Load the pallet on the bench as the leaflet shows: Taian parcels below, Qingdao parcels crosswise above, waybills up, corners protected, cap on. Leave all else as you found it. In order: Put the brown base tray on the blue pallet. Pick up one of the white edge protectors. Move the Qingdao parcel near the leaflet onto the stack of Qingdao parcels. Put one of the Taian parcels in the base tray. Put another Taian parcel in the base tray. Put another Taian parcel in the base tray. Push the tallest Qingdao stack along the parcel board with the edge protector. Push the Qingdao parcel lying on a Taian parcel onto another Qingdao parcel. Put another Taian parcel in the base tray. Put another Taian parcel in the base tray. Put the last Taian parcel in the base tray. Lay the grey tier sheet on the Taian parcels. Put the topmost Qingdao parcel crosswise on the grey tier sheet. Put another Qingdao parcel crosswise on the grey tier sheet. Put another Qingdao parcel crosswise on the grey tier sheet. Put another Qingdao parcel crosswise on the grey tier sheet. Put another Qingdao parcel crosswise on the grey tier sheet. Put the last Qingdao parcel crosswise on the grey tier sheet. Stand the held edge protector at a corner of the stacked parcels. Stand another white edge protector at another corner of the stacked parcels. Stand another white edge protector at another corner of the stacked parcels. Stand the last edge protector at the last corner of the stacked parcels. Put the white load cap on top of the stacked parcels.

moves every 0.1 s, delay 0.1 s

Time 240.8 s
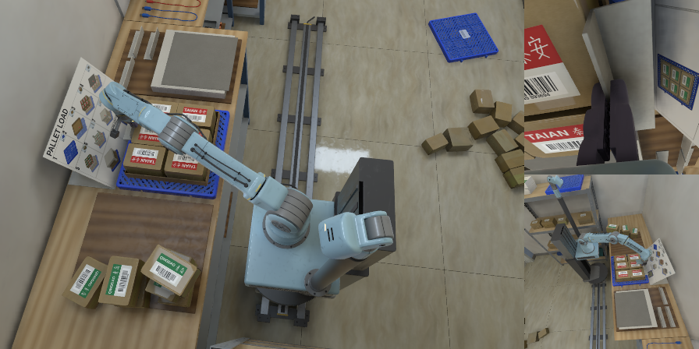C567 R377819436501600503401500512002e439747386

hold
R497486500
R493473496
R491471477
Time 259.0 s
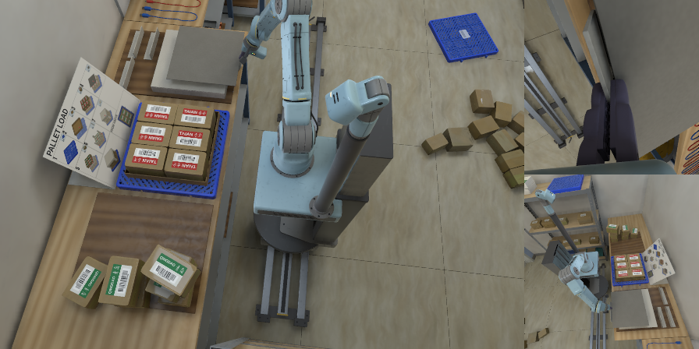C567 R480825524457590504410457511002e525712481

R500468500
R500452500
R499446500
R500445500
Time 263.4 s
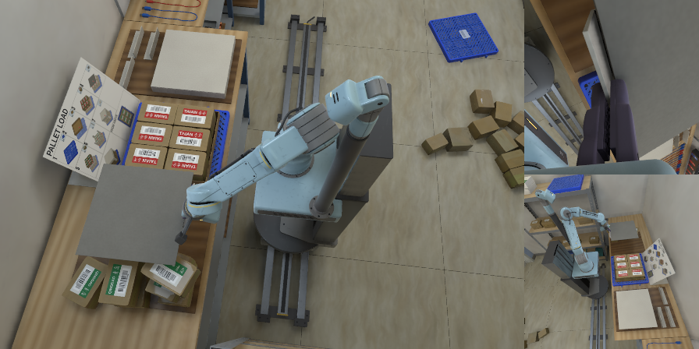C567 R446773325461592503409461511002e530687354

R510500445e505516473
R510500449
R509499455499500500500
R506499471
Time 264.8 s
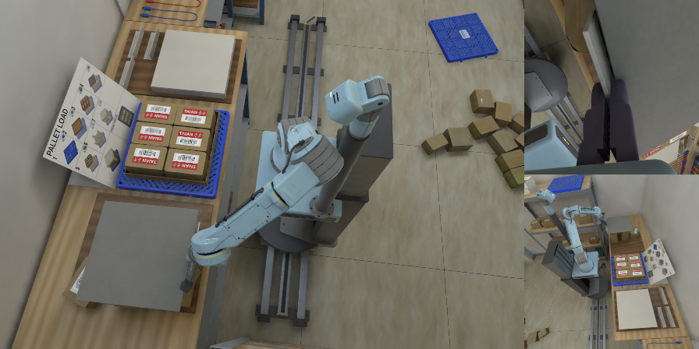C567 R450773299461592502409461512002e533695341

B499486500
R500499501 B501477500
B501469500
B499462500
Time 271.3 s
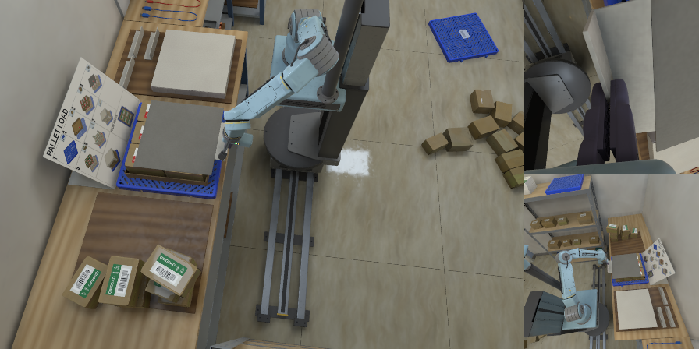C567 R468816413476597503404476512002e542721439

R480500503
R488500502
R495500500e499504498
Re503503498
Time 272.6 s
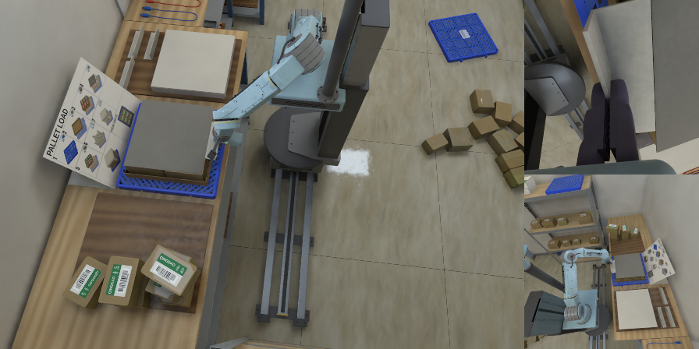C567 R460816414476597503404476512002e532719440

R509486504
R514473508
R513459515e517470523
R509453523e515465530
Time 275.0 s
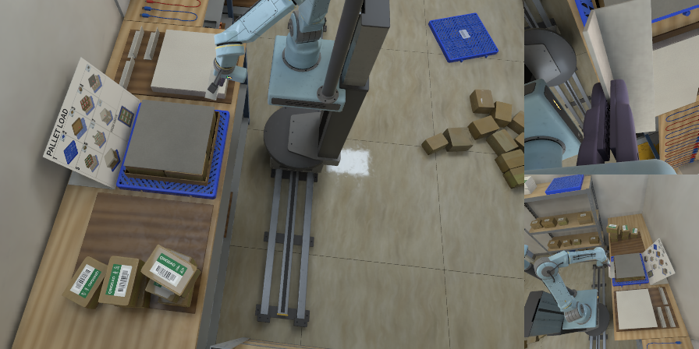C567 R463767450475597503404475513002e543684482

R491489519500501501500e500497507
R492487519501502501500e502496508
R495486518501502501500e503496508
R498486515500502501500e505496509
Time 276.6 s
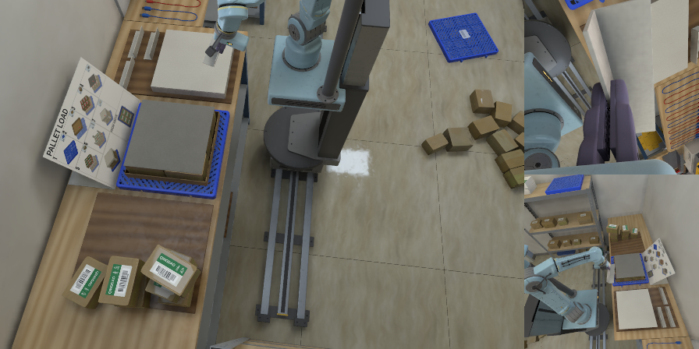C567 R466747467471595507407470523002e551678500

R504495505500502501500e500497514
R503496505501503501500e499497513
R503496506e499498512
R502496506500502501500e499498512
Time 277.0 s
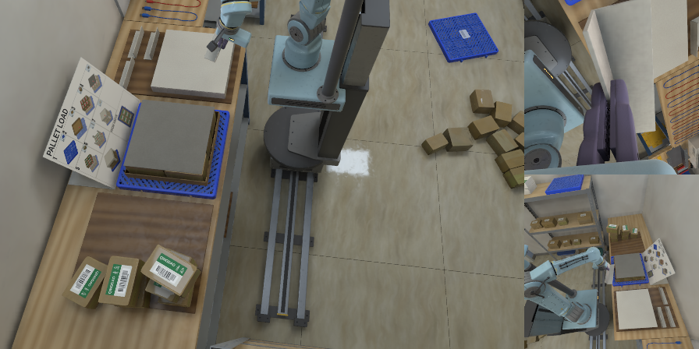C567 R468745469470595509409469526002e551677506

R502497506500502501500e499498511
R502498505501502501500e498499510
R502499505501503501500e498499509
R501500505500503501500e498499509
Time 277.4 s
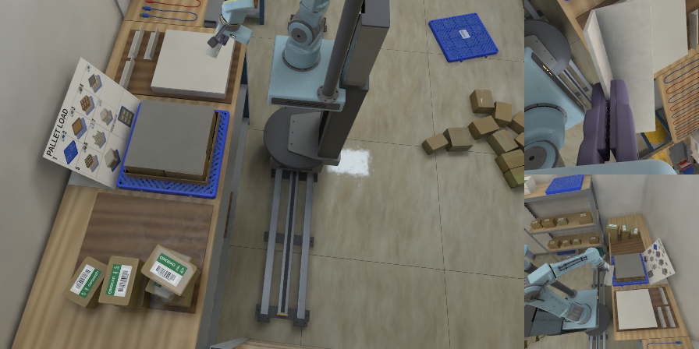C567 R469743472469595510410468529002e550676511

R501500505500502501500e498499508
R500501505500502501500e498499508
R500501505500503500500e497499507
R500502505501503500500e496499507
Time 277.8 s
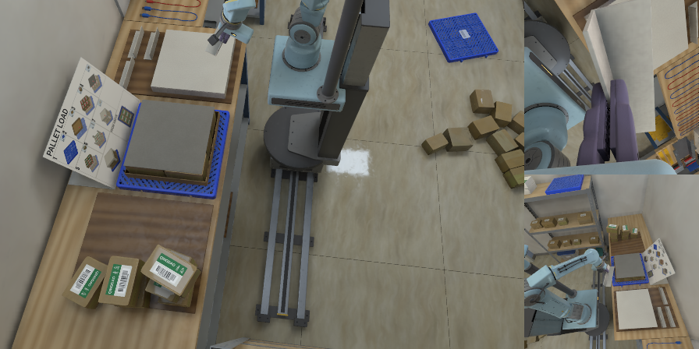C567 R469744474468594511412466532002e550675514

R500503504501502501500e496499506
R500504504501502501500e496499506
R499504504500502501500e496500505
R498505504500502501500e496500505
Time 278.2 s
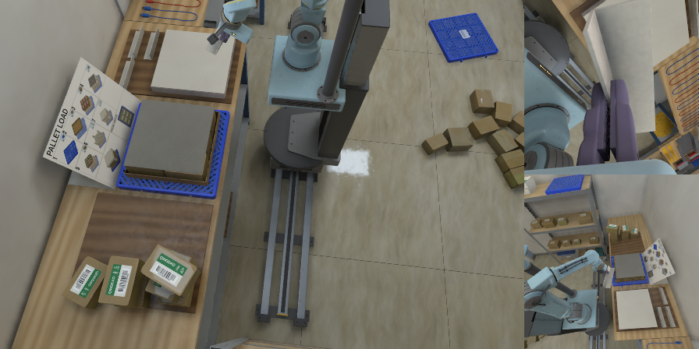C567 R469745476468594514413465535002e547675518

R499505503500502501500e495500504
R499505502501502501500e495500503
R499506502501502501500e495500502
R499506502500502501500e495500502
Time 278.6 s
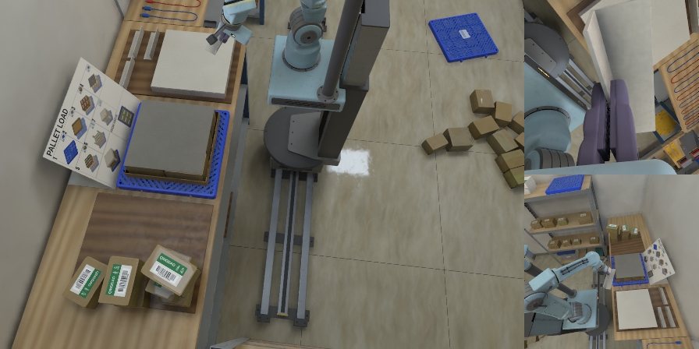C567 R468747477467593515415464538002e546675519

R499506502500502501500e495500502
R499506501501502501500e494500501
R498506501501502500500e494500500
R499506501500502500500e495500500
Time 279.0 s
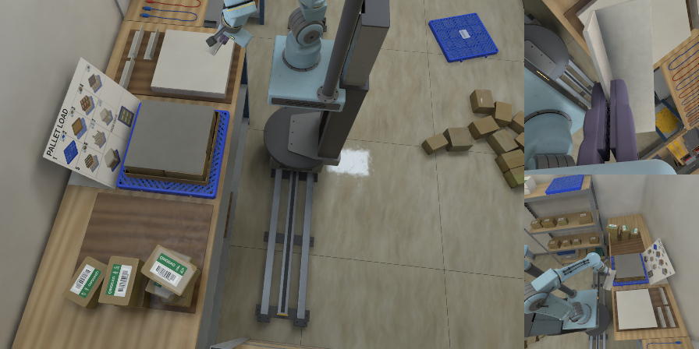C567 R468750478466593517417462540002e544675520

R499505501500502501500e496500501
R499505500
R499506500500501501500
R499506501
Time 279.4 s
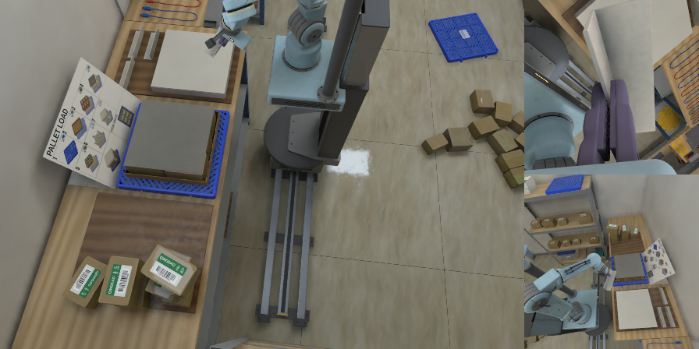C567 R467753478466592518418461542002e541675519

R500505500501501500500
R500504500501502500500
R499503500
R499503500
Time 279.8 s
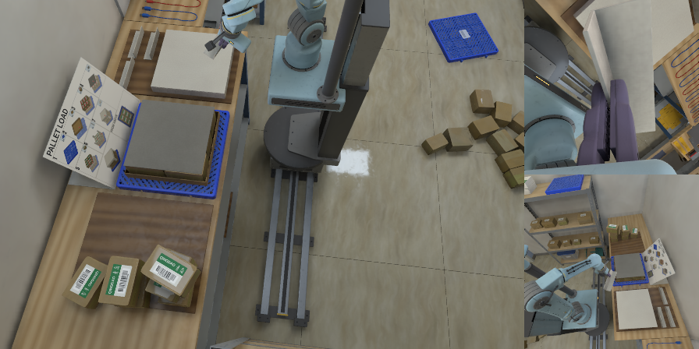C567 R467755479466592520419461543002e540675519

R499503500500501501500
R500503500
R501503500
R500502499
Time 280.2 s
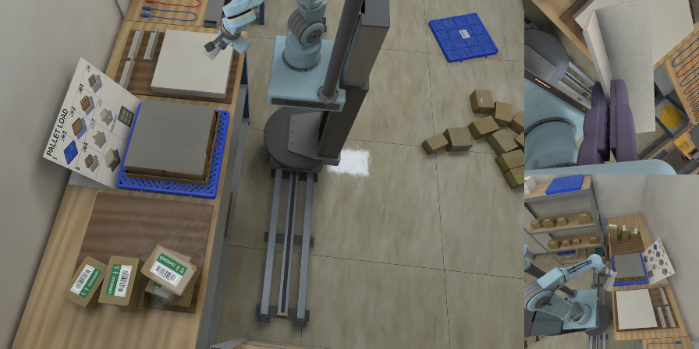C567 R467756479465592520420460544002e540675518

R500502499
hold
R500501500
R500501500500501500500
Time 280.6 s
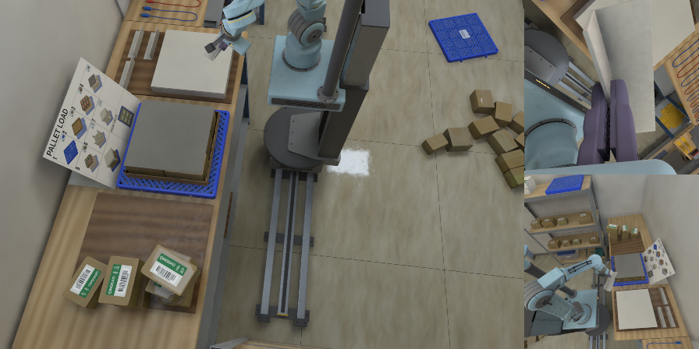C567 R467757478465592520420460544002e539675518

hold
R500500500
hold
hold
R488505484
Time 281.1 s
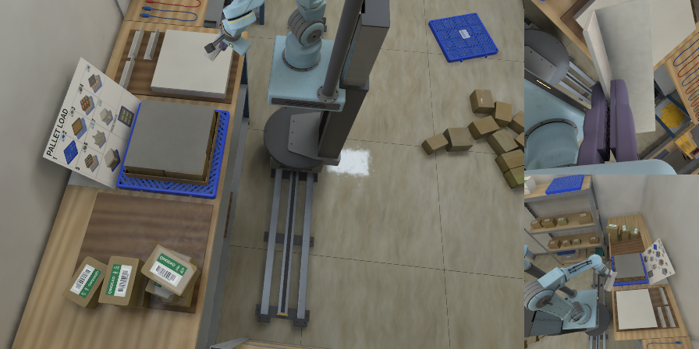C567 R467757478465592520420460545002e539675518

R476510466
R468514455
R468514453
R467514452500499501500
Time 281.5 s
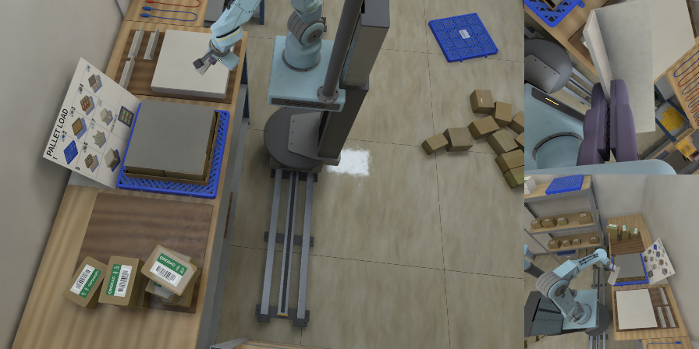C567 R457761464466592521420460545002e526678510

R466515451
R467515452
R467515452
R466515451
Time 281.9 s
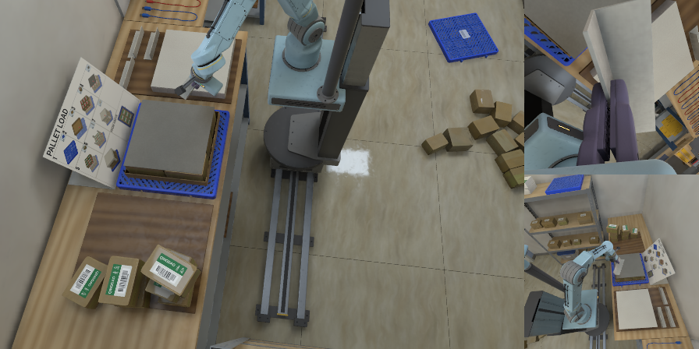C567 R442768443465591521420460545002e507687494

R467514453
R469513456
R474511462
R485506478
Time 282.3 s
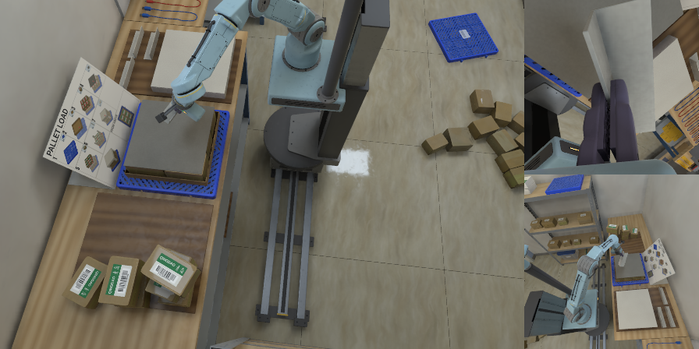C567 R428774423465591521420460544002e493702477

R495501493
hold
hold
B500501500
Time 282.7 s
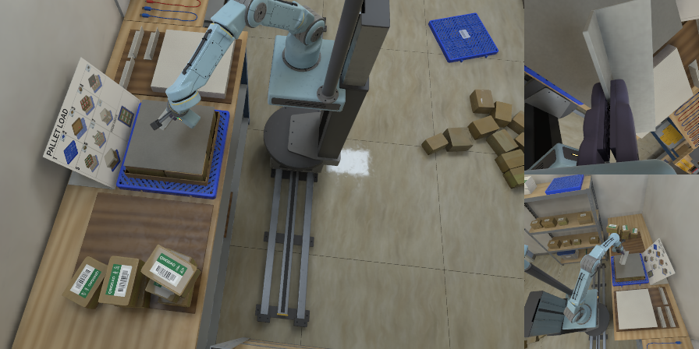C567 R426775419465591520420459544002e490707472

B500505500
B500511500
B500520500
B500528500
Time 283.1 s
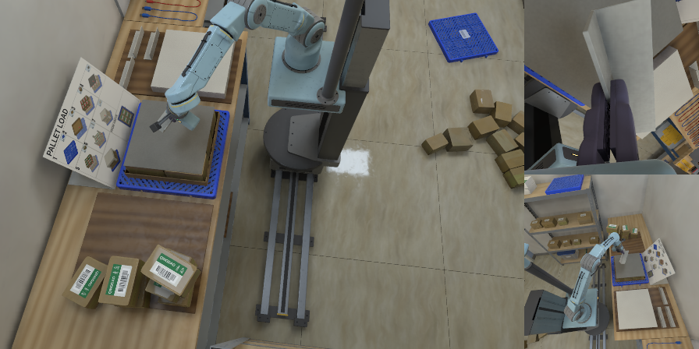C567 R426775416465591520420459544002e490707470

B500535500
B500542500
B500549499
B500553499
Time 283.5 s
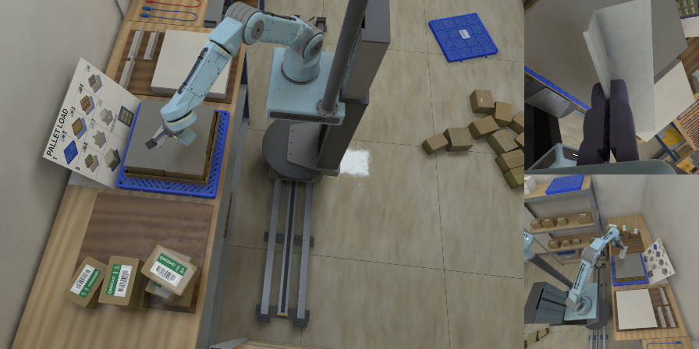C567 R424775400465591520420459544002e489707456

B500557500
B500562500
B500565500
B500567499
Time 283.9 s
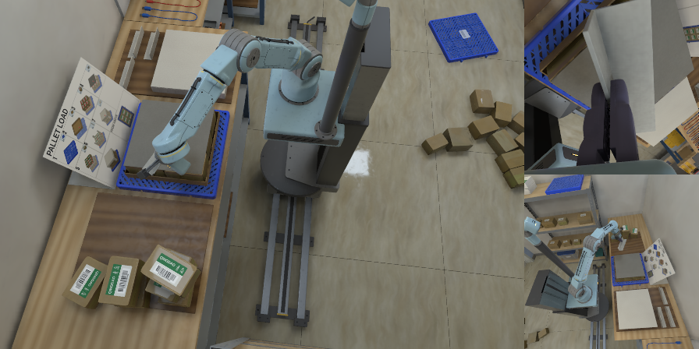C567 R421775374465591520420459544002e486707431

B500568499
B500568500
B500566500
B500564500
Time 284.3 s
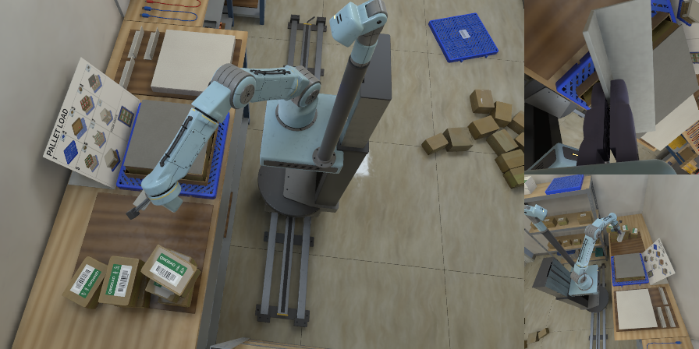C567 R417775345465591520420459544002e482707401

B500561499
B500557499
B500553500
B500547500
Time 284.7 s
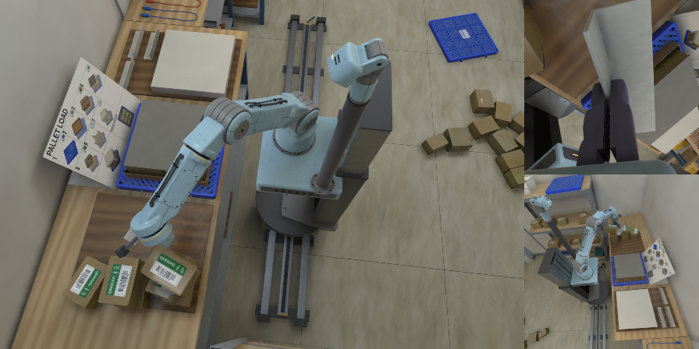C567 R414775316465591521420459545002e478707369

B500541500
B500534500
B500527500
B500519500
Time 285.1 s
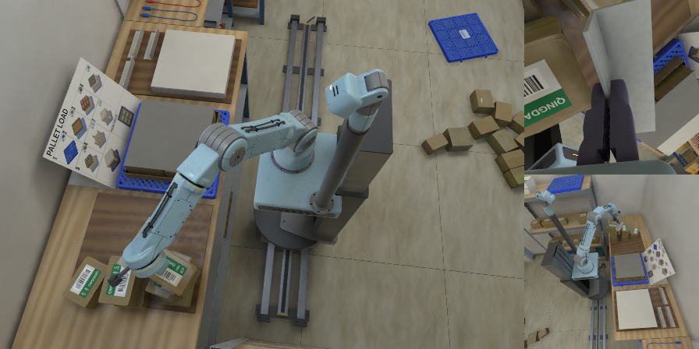C567 R412775300465591521420459545002e477707353

B500510500
hold
hold
hold
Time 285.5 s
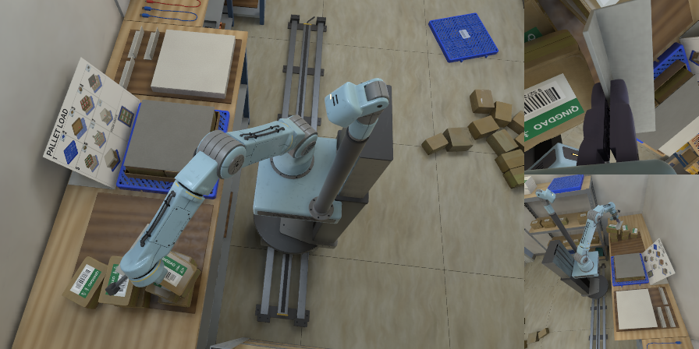C567 R412775298465591520420459545002e476707351

hold
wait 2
R502500497
R504501495
R503508496
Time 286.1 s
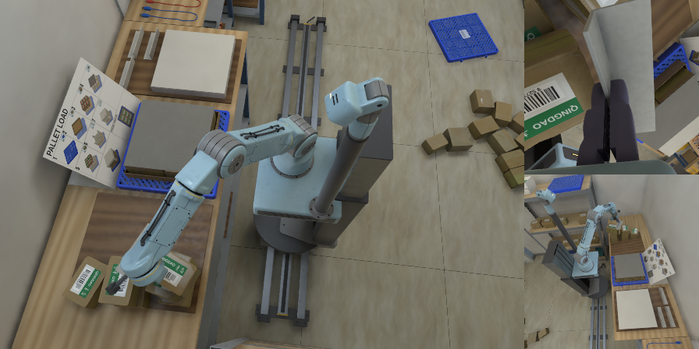C567 R412775297465591520420459545002e476707351

R500514499
R499518501
R501516499500499500500
R508510494500497500500
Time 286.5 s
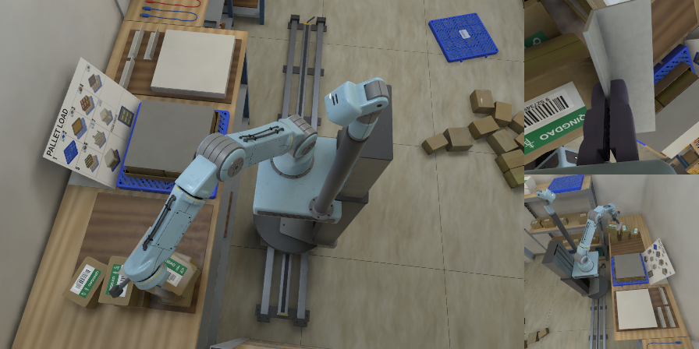C567 R412780296465591521420459545002e476709349

R514503489500495500500
R512499491
R506497495
R503487497499500499500
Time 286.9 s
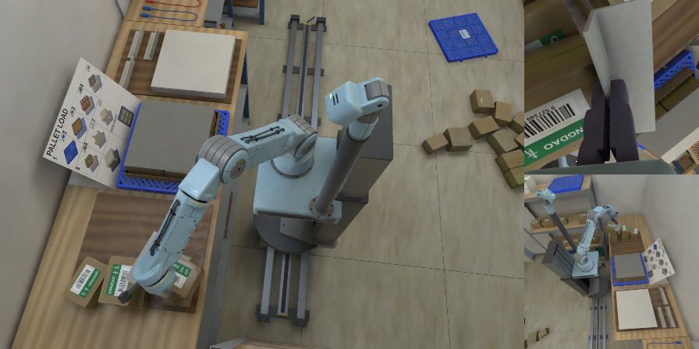C567 R417783293464591519418459540002e477708348

R507478494499500498500
R523483483499500497500
R539497471498500495500
R547503465497500494500
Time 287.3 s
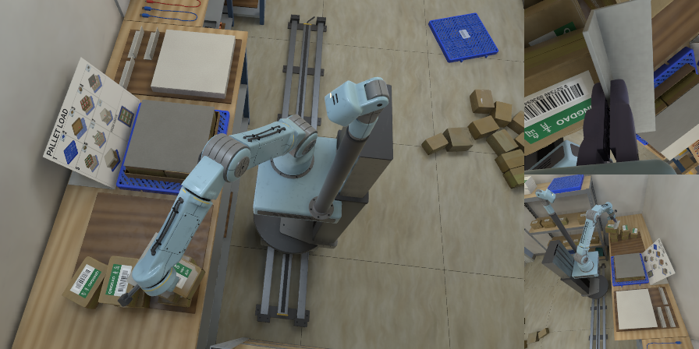C567 R424776288467593517417463541002e482707346

R547504465497500494500e511505485
R548504465497500494500e510507484
R546504465497500494500
R543503468497500494500
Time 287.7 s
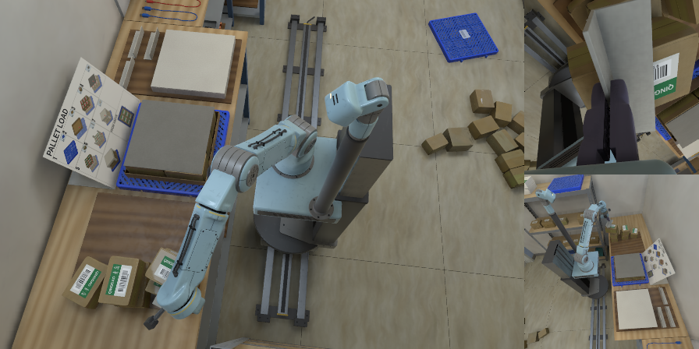C567 R445778272476596513414473543002e487710338

R534503475498500496500
R520502486499500497500
R506500495
hold
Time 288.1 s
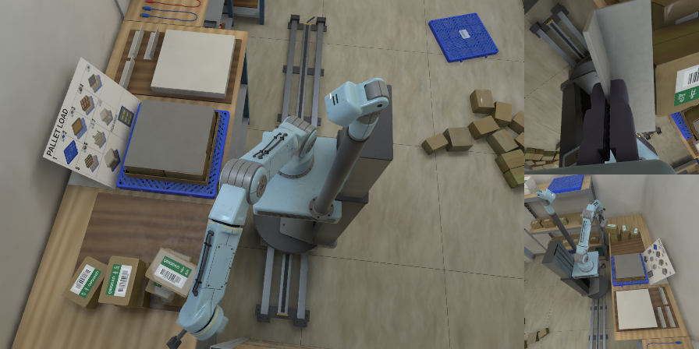C567 R457779263481598511413478543002e490712334

hold
hold
hold
R500500501
R500500502
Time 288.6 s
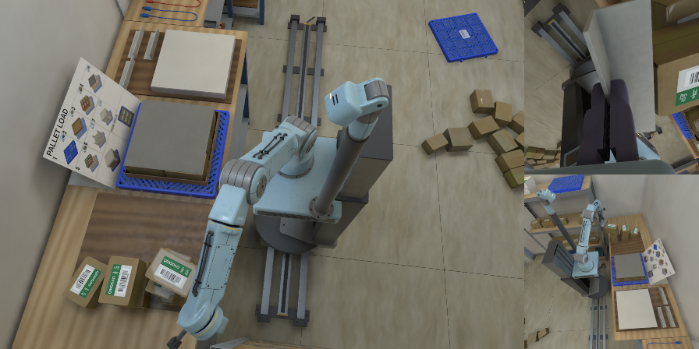C567 R457779263481598511413478543002e490712334

hold
hold
hold
R498513500495499490500
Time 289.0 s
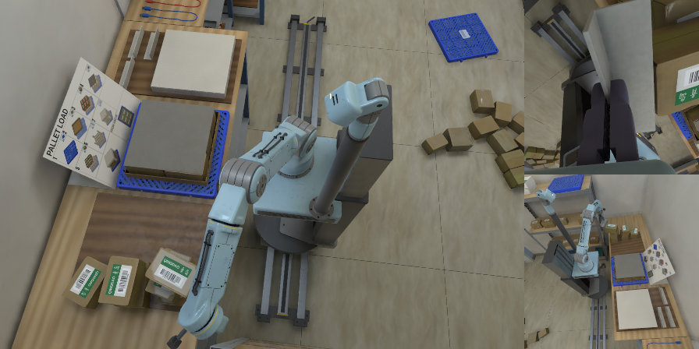C567 R457779264481598511413478543002e490712335

R497527501490499482500
R496539502492500486500
R500545501496500493500e486513498
R502538499e498510491
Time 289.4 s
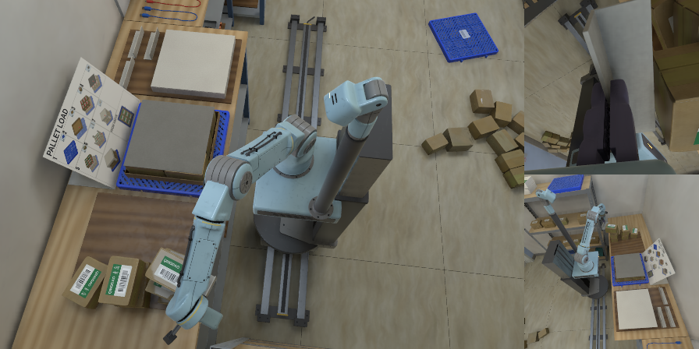C567 R456791264499600501410499544002e481714338

R500527500500500499500e504507491
R500513500e505503494
R499505501e504500497
R492501504e503499499
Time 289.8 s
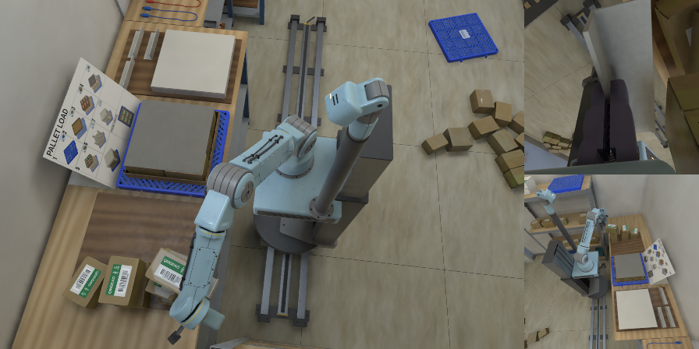C567 R456801264501600500410500544002e482718334

R487500507
R484500508
R483499508
R484500508
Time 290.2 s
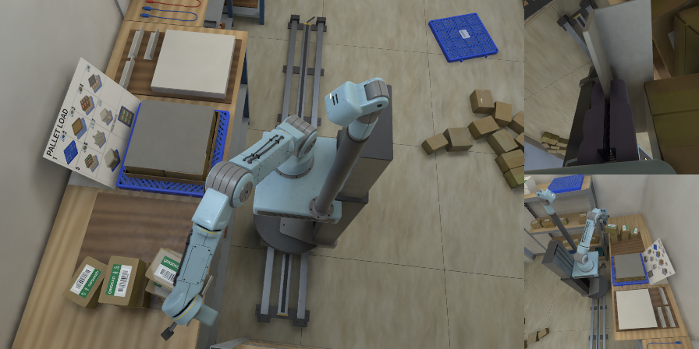C567 R449801267500600500410500544002e480718335

R486500507
R491500504
R496499502500500501500
R499495501502500504500
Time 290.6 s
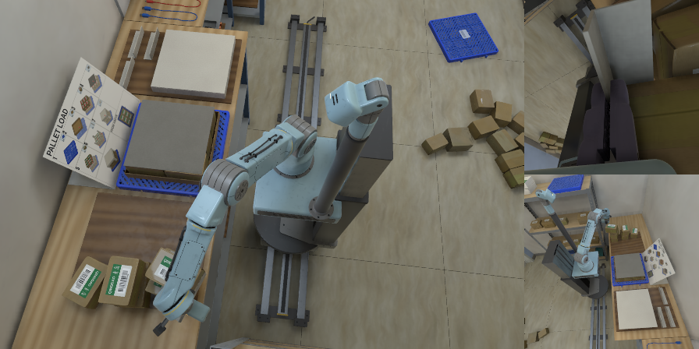C567 R445802269500600500410500544002e478718336

R500490500503500506500
R502487499503500505500
R501487500502500504500
R500491500
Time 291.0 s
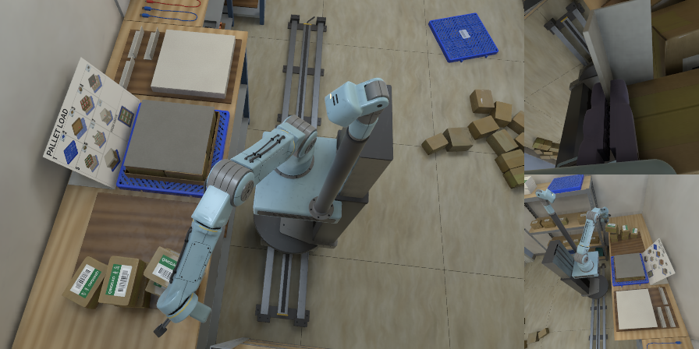C567 R445797270493600504410492544002e483716336

hold
R500499500
hold
R499499505501499500500
R495500526501493500500
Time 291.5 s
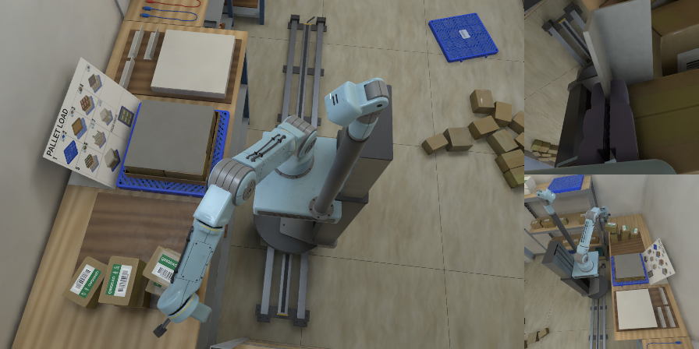C567 R446796269492600504410491544002e483715336

R490499550501486500500
R488498564500483500500e491468546
R489499564500483500500
R489500563501483500500
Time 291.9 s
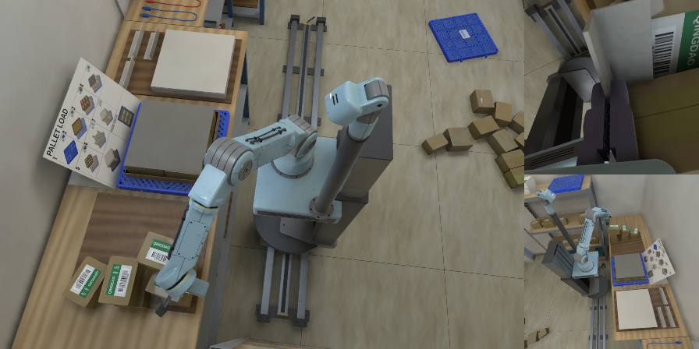C567 R442796287492600502404491527002e481705349

R489499561501483500500
R488499563501483500500
R488499563501483500500
R489499562501483500500e498486543
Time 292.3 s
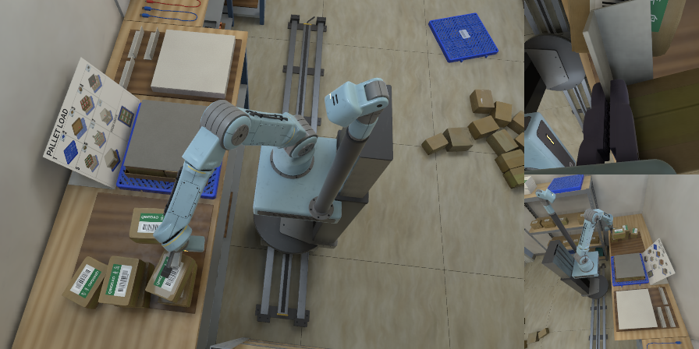C567 R436796318492600500400492498002e479694372

R489499562501483500500
R489499562501483500500
R489499562501483501500
R488500561500483501500
